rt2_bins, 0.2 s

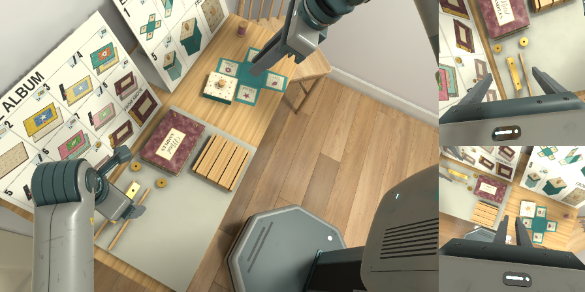R 518 -160 266, 34 6 -94, 26 -96 3, 20. L 648 203 59, 2 -22 -98, -100 9 -4, 114. Base. Camera 433 277 732, 11 -42 -90, -86 -50 13

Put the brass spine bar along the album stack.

0 128 128 128 128 128 128 216 126 128 128 132 120 102 10 128 128 128
